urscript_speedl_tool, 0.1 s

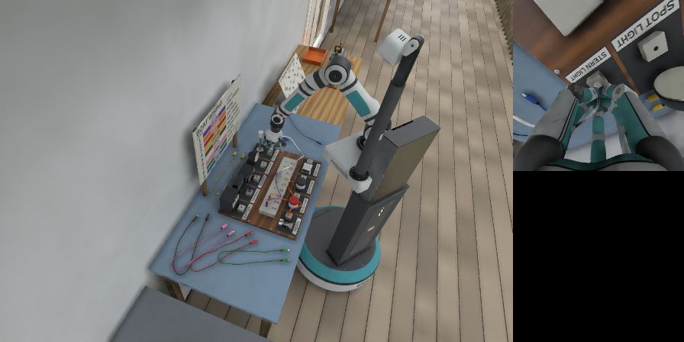R 140 1325 1341, -9 99 6, -92 -11 37, 0, tips 0 -8 144, 8 -2 145, 4 7 145, -5 6 145, -8 -3 145. Base. Camera 2196, 3 76 65, 100 -4 0

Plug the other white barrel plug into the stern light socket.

speedl(in_tool([0.005, -0.011, 0.039, 0.00, 0.00, 0.00]), a=5)
rq_move(195)
set_thumb([0.000, 0.000, 0.000])
set_index([0.000, 0.000, 0.000])
set_middle([0.000, 0.000, 0.000])
set_ring([0.000, 0.000, 0.000])
set_little([0.000, 0.000, 0.000])
set_base([0.000, 0.000, 0.00])
